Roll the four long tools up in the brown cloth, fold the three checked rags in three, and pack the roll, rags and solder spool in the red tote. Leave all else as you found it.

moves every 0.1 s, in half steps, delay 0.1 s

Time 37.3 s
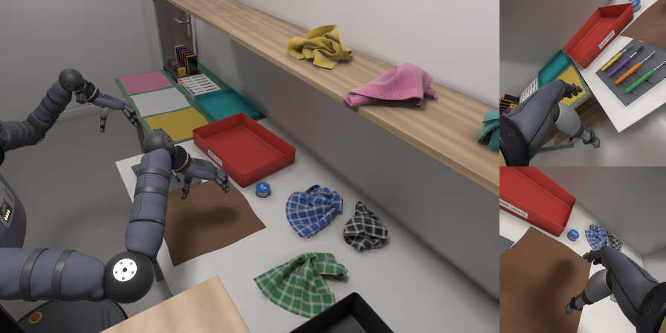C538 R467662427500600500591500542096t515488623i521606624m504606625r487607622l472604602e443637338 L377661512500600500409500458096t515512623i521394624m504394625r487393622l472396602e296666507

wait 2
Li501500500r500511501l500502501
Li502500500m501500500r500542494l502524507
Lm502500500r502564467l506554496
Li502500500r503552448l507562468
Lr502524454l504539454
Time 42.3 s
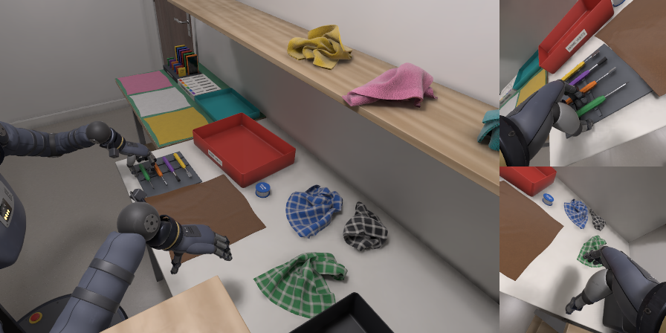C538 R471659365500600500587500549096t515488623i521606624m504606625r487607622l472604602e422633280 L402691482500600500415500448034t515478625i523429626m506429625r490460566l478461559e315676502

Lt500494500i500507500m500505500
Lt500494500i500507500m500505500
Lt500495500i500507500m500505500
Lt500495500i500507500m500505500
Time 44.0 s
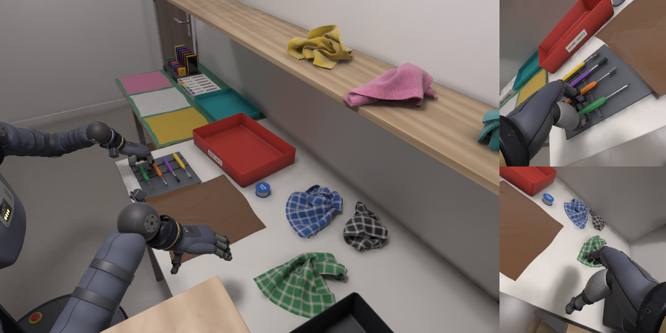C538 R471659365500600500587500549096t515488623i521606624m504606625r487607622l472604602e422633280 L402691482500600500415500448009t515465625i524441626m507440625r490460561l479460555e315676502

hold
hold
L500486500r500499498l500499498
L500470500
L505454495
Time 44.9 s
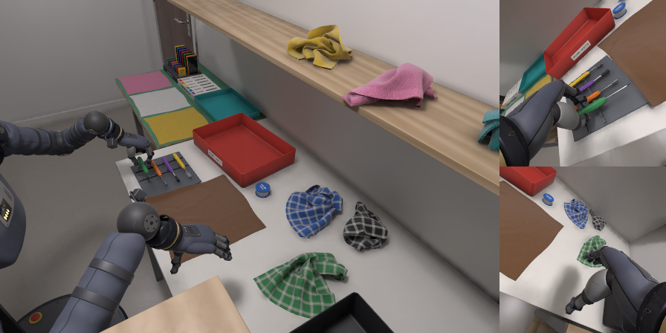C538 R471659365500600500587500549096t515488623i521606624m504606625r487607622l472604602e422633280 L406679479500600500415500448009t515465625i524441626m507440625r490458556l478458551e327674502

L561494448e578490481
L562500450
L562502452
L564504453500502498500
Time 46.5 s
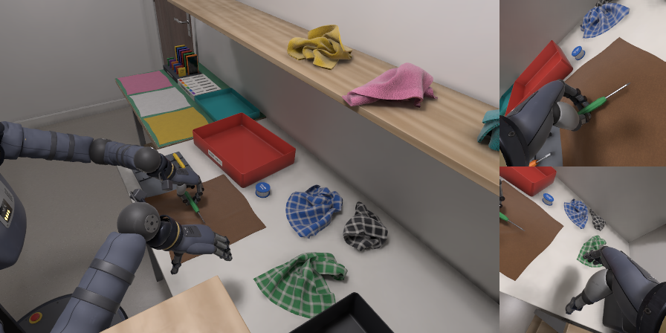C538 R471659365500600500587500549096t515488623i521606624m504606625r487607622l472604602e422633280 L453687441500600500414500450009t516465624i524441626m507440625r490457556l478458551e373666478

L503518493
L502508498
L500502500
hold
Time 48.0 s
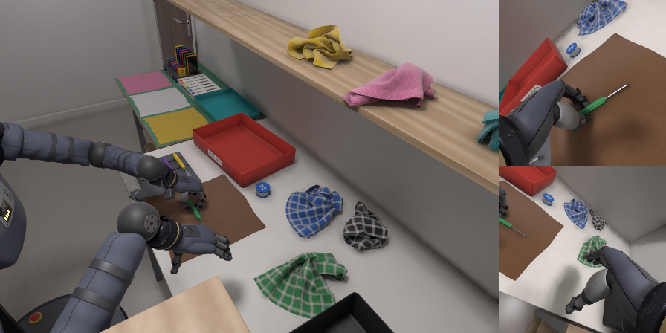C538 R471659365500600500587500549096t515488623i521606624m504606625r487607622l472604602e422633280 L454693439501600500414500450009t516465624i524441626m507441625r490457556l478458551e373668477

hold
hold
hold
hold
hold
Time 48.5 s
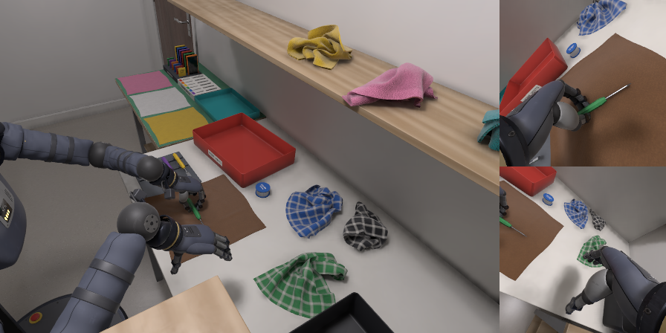C538 R471659365500600500587500549096t515488623i521606624m504606625r487607622l472604602e422633280 L454693439501600500414501450009t515465624i524441626m507441625r490457556l478458551e373668477

hold
L498500500t501486495i499507497m499506497r500500501l500500501
L498498500500502502500t500497498i500499499m499499499r500500503l501501503
Lt500508500i500491500m500491500r500502507l501502507
L500496500500500500500t500512500i500489500m500490500r500502508l501502505
L500496500t500513500i500490500m500490500l500501503
L500496500t500507500i500495500m500496500r500501503l500500502
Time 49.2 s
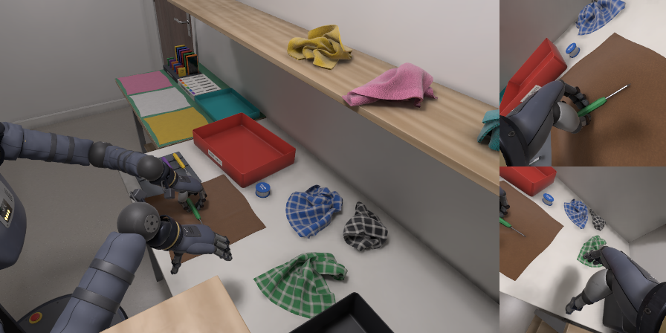C538 R471659365500600500587500549096t515488623i521606624m504606625r487607622l472604602e422633280 L454693439500600500413500450022t515471624i524434625m506434625r490459562l479460556e373668477

Lt500502500i500499500r500500502
L500498500
Ll500500502
hold
L500498500
L500486500
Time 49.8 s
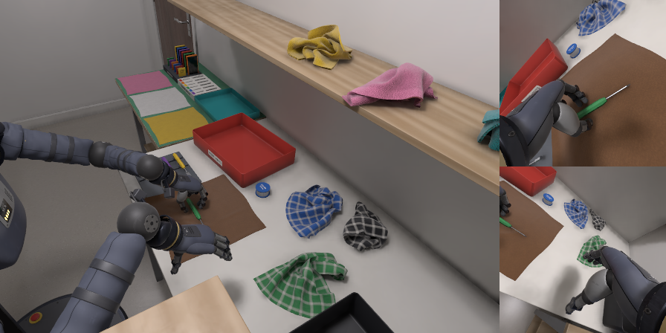C538 R471659365500600500587500549096t515488623i521606624m504606625r487607622l472604602e422633280 L454692439500600500413500450033t515477624i524429625m506429625r490459566l478461559e373668477

L500472500
L496456503e512474508
L492446510e511458524
L479450528e497464537
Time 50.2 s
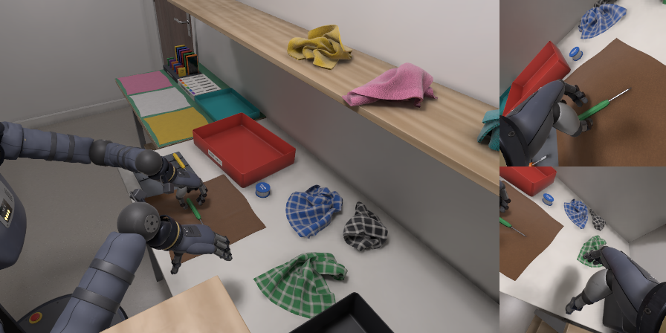C538 R471659365500600500587500549096t515488623i521606624m504606625r487607622l472604602e422633280 L454686440500600500413500450033t515477624i524429625m506429625r490459566l478461560e374665478

L466462545e478482545
L455476555
L452490560
L450498558
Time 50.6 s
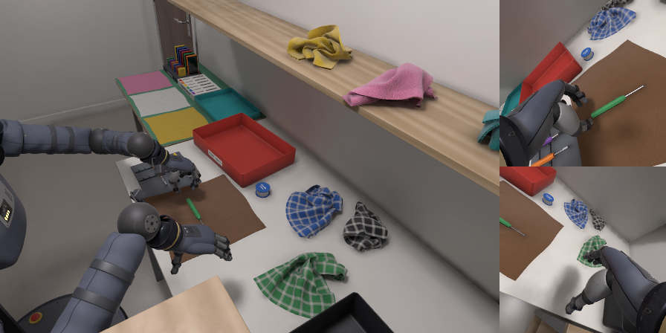C538 R471659365500600500587500549096t515488623i521606624m504606625r487607622l472604602e422633280 L447678448500600500413500450033t515477624i524429625m506429625r490459566l478461560e370660487

L450500556500498502500
L450500556
L450502558
L448500559e435494545
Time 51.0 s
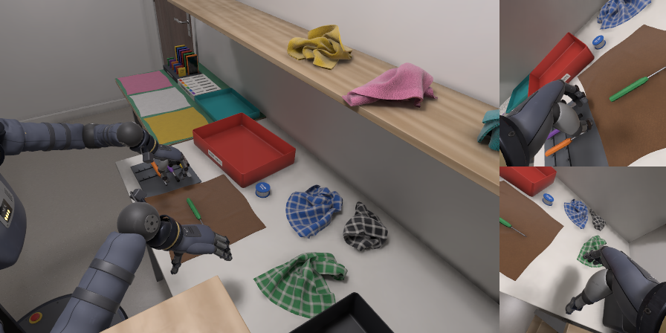C538 R471659365500600500587500549096t515488623i521606624m504606625r487607622l472604602e422633280 L436677461500600500414500449033t515477624i524429625m506429625r490459566l478461560e358662497

L448500557500498500500e433490543
L450500556
L452500558
L454500558
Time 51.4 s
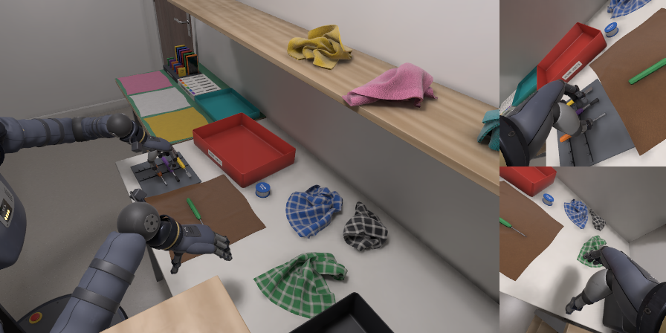C538 R471659365500600500587500549096t515488623i521606624m504606625r487607622l472604602e422633280 L424677474500600500414500449033t515477624i524429625m506429625r490459566l478461560e343660506

L455502553500498502500
L464514545
L474528537
L484538523
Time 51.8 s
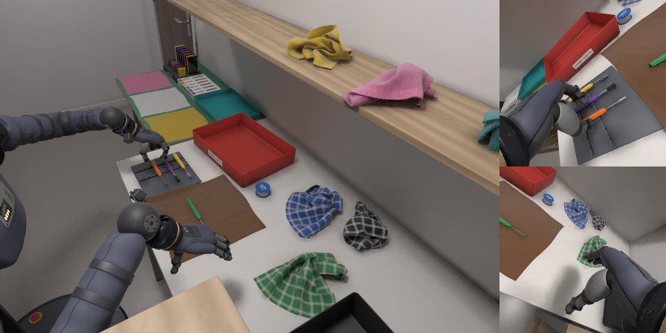C538 R471659365500600500587500549096t515488623i521606624m504606625r487607622l472604602e422633280 L415679485500600500415500448033t515477624i524429625m506429625r490459566l478461560e329658512

L490538512
L495534505500500500500e483516495
L498530500
L502522500
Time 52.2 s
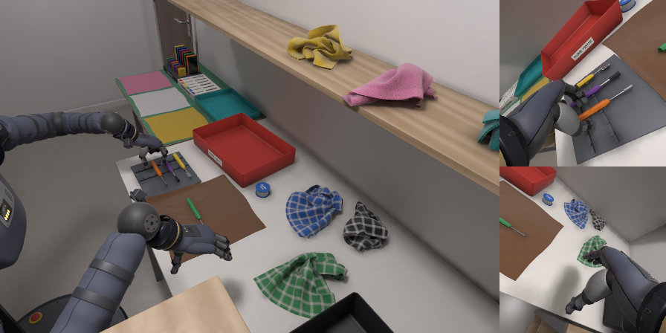C538 R471659365500600500587500549096t515488623i521606624m504606625r487607622l472604602e422633280 L412687489499600500415499448033t515477624i524429625m506429625r490459566l478461560e322660512

L502514500
L500508500
hold
Lm500499501
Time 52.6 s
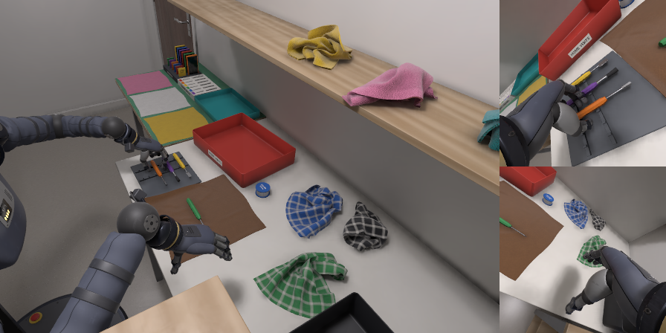C538 R471659365500600500587500549096t515488623i521606624m504606625r487607622l472604602e422633280 L412690489500600500415500448032t515477624i524429625m506431625r490459566l478461560e321661511

hold
Lt500497500i500504500m500503501
L500502500t500496500i500505500m500504500
Li500505500m500505500
Lt500497500i500505500m500505500
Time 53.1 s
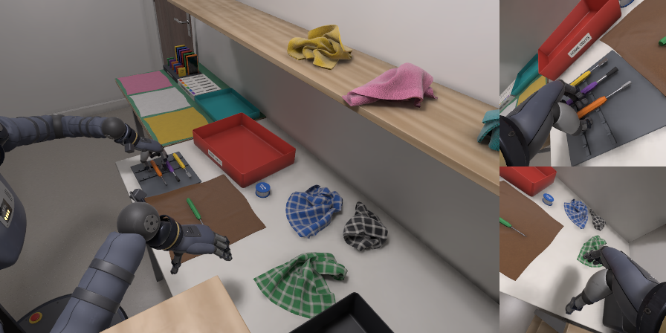C538 R471659365500600500587500549096t515488623i521606624m504606625r487607622l472604602e422633280 L412691489499600500415500448026t515474624i524433625m506434625r490459566l478461560e321661511

Lt500497500i500505500m500505500
Lt500497500i500505500m500505500
Lt500497500i500505500m500505500
Lt500496500i500505500m500505500
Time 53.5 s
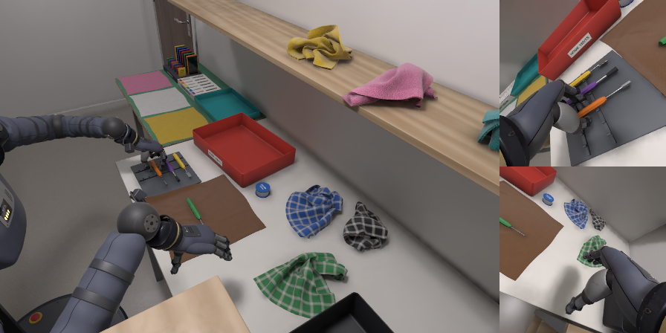C538 R471659365500600500587500549096t515488623i521606624m504606625r487607622l472604602e422633280 L412690489499600500415500448017t515471624i524439625m506440625r490459566l478461560e321661511

Li500505500m500505500
Lt500496500i500505500m500501500
Lt500497499i499502499m500502498
Lt500491497i498504498m499505497r500500498l501500498
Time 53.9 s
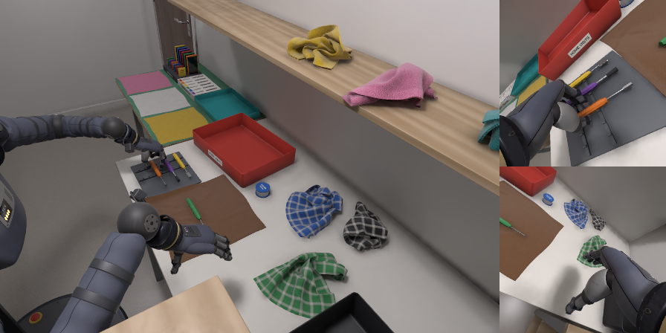C538 R471659365500600500587500549096t515488623i521606624m504606625r487607622l472604602e422633280 L413690489499600500415500448012t515469625i524443626m506442626r490459566l478461560e321661511

Lt501485495i498507497m499508496r500500497
Lt501484495i498508497m499509497l501499497
Lt502484495i499509497m500509496r500500497
Lr500500497l501500498
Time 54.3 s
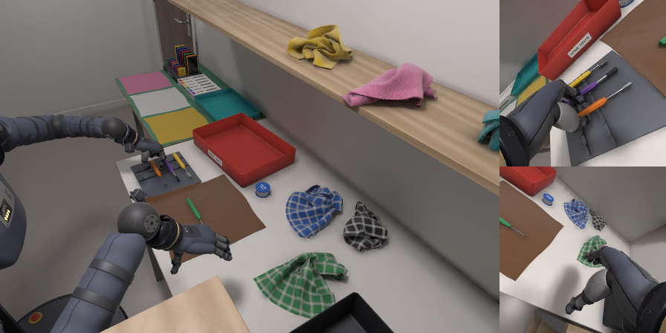C538 R471659365500600500587500549096t515488623i521606624m504606625r487607622l472604602e422633280 L413690489499600500415500448009t515468624i523443625m506443625r490459564l479460557e321661511

Ll500500498
Li498508497r500500497l500500498
hold
L500498500t501484495r500499497l500499498
L500486500
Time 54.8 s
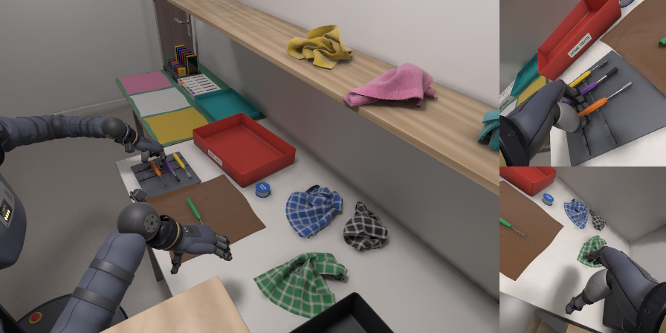C538 R471659365500600500587500549096t515488623i521606624m504606625r487607622l472604602e422633280 L413690489499600500415500448009t515468624i523443625m507444625r490460560l479460554e321661511

L500470500
L505454493r500499498l500499498
L513444483
L528452464
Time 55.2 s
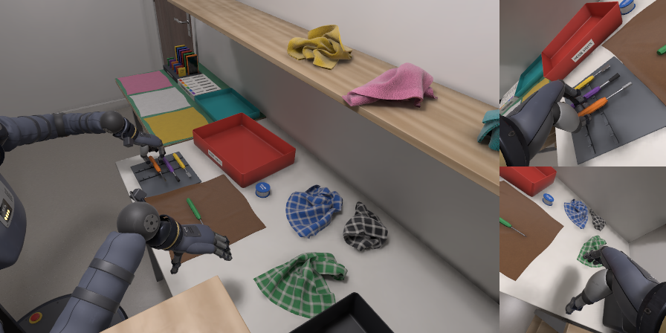C538 R471659365500600500587500549096t515488623i521606624m504606625r487607622l472604602e422633280 L413683488500600500415500448009t515468624i523443625m507444625r490458557l478458552e323660512

L543466445m499508497r499499499
L551484435
L551496434500502500500
L550502432
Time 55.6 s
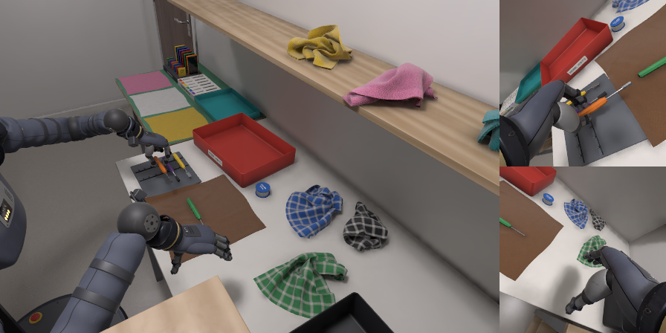C538 R471659365500600500587500549096t515488623i521606624m504606625r487607622l472604602e422633280 L423677476499600500414499448009t515468624i523443625m506444626r490457556l478458551e340661507

L550502430
L548502430e568500459
L548504432500502500500
L548506432
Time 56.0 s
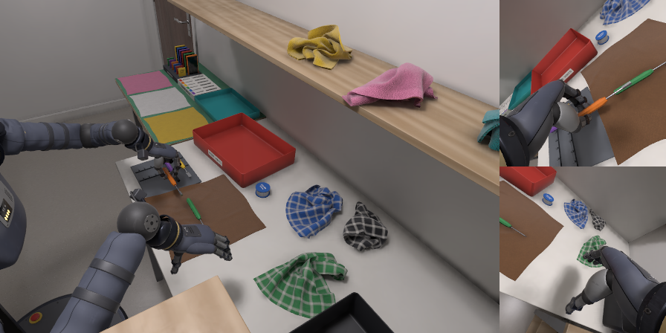C538 R471659365500600500587500549096t515488623i521606624m504606625r487607622l472604602e422633280 L434677461499600500414499449009t515468624i523443625m506444626r489457556l478458551e356662498

L548506432
L547506434500502498500
L543510439
L534522453
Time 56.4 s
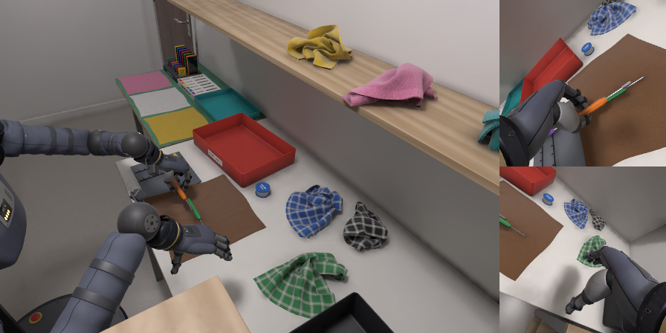C538 R471659365500600500587500549096t515488623i521606624m504606625r487607622l472604602e422633280 L444679446499600500413499450009t515468624i523443625m506444626r489457556l478458551e369663487

L524534467
L516536479
L512534486
L506526491
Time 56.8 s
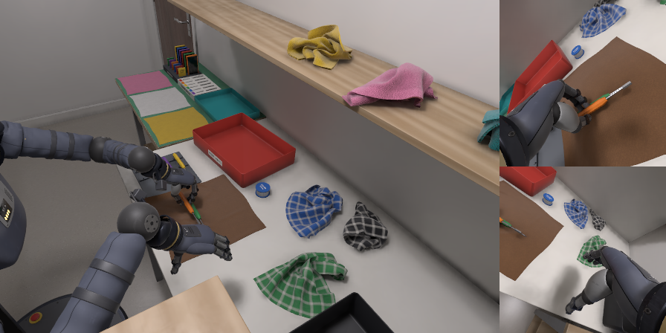C538 R471659365500600500587500549096t515488623i521606624m504606625r487607622l472604602e422633280 L450686439499600500413499450009t515468624i523443625m506444626r489457556l478458551e373665479

L503520493
L502510498
hold
hold
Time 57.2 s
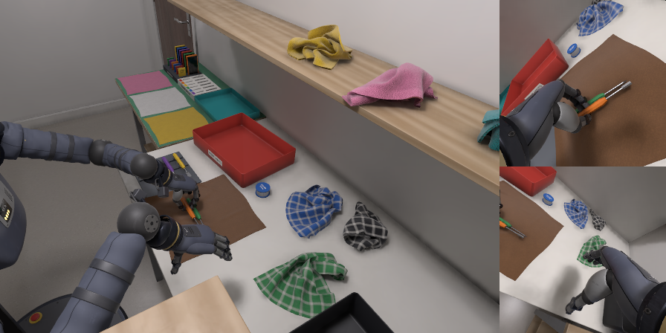C538 R471659365500600500587500549096t515488623i521606624m504606625r487607622l472604602e422633280 L451690438499600500413500450009t515468624i523443625m506444626r489457556l478458551e373667478

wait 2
L500500500t500492498i500504499m500504498
Lt501500500i500501500m500501500
Lt500501500i500498500m500498500
Lt500502500i499497500m500497500
Lt500503500i500496500m500496500
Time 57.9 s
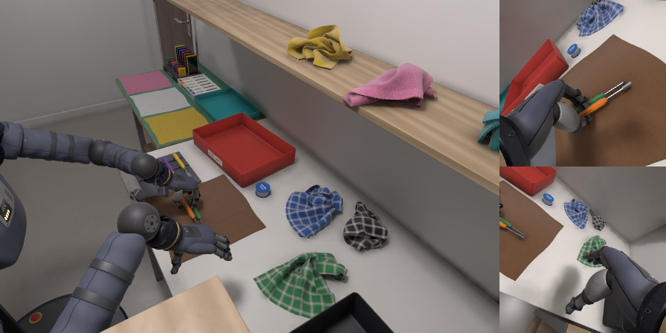C538 R471659365500600500587500549096t515488623i521606624m504606625r487607622l472604602e422633280 L451690438500600500413500450012t516470624i524443626m506443626r489457556l478458551e373667478

Lt500506500i500491500m500490500r500501502l500501501
Lt500504500m500492500r500501504l501503503
Lt500501500l500501503
Lr500501506l501501505
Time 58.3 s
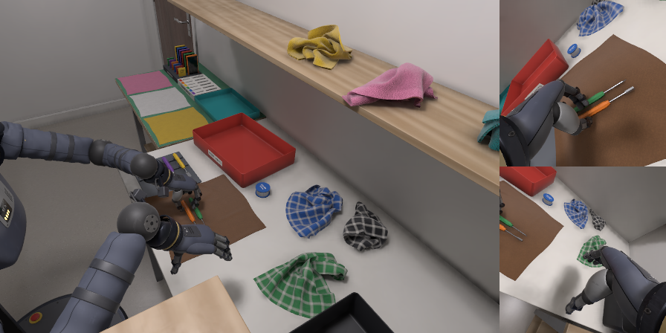C538 R471659365500600500587500549096t515488623i521606624m504606625r487607622l472604602e422633280 L451690438500600500413500450025t515475624i523435625m506434626r490458558l478459552e373667478

Ll501501504
Lr500501505l501501504
Lr500500502
L500498500r500500502l500500502e503494504
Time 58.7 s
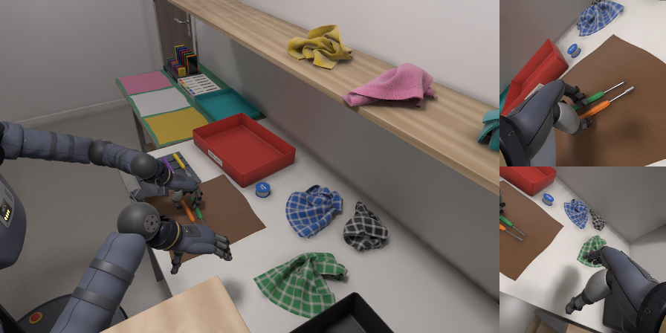C538 R471659365500600500587500549096t515488623i521606624m504606625r487607622l472604602e422633280 L451690438500600500413500450026t516474624i523433625m506433626r490459564l479461558e373667478

L500496500e503492506
hold
hold
hold
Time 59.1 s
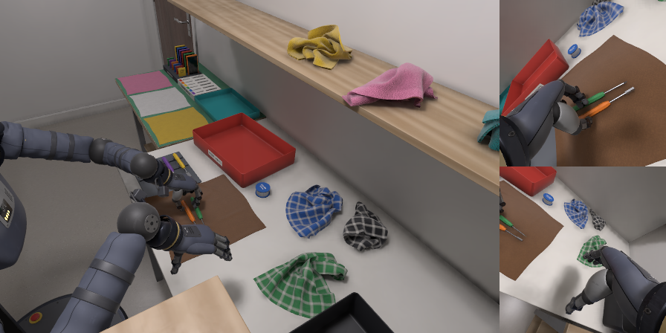C538 R471659365500600500587500549096t515488623i521606624m504606625r487607622l472604602e422633280 L451689438500600500413500450026t516474624i523433625m506433626r490459566l478461560e373666479

L500486500
L498470502e510474510
L496456509e510458522
L490452522e501464526
